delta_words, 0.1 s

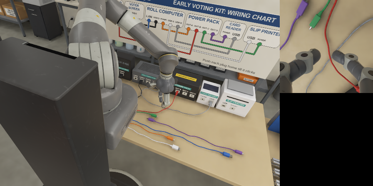R 169 692 719, 5 100 -1, -20 2 98, 20, tips 0 -23 175, 30 125 157, 0 21 178, -30 125 156. Base. Camera 775, 4 66 75, 100 -6 0

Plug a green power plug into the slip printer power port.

R left 10 down 3 near 10 cw 14t500500500i500500500m500500500r500500500 B500500500
